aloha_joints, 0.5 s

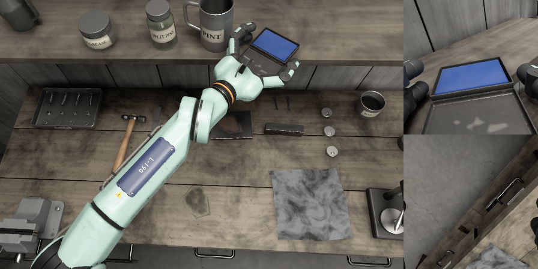R joints -31 43 7 75 -48 91 -73, 576 69 297, 0 0 -100, 0 100 0, 152, tips 0 -92 177, 15 90 178, -15 90 178. L joints 7 59 -22 25 -7 13 83, 1014 533 471, 94 31 -15, 29 -95 -13, 112, tips 0 68 177, 15 -66 178, -15 -66 178. Torso joints 588. Camera 640 193 1022, 19 39 -90, 84 -53 -5
[0.117, 1.023, -0.387, 0.438, -0.128, 0.220, 1.454, 0.74, 0.000, 0.068, 0.177, 0.015, -0.066, 0.178, -0.015, -0.066, 0.178, -0.544, 0.744, 0.123, 1.302, -0.844, 1.592, -1.269, 1.00, 0.000, -0.092, 0.177, 0.015, 0.090, 0.178, -0.015, 0.090, 0.178, 0.588]

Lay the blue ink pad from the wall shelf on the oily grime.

[0.117, 1.026, -0.391, 0.461, -0.121, 0.190, 1.467, 0.74, 0.000, 0.069, 0.177, 0.015, -0.067, 0.178, -0.015, -0.067, 0.178, -0.544, 0.744, 0.122, 1.302, -0.844, 1.592, -1.269, 1.00, 0.000, -0.092, 0.177, 0.015, 0.090, 0.178, -0.015, 0.090, 0.178, 0.588]
